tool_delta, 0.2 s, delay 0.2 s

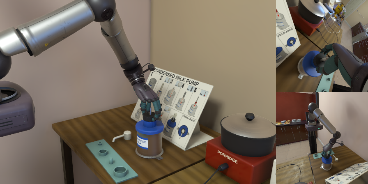R 48 475 1090, 0 100 1, 65 0 -76, 49, tips 13 14 124, 24 77 125, 6 78 125, -10 42 56, -22 41 51. Base. Camera 644, 0 33 95, 100 0 0

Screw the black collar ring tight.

R499500501499499615485t504525496i499491498m500491498r500501499l501499501 B500500500
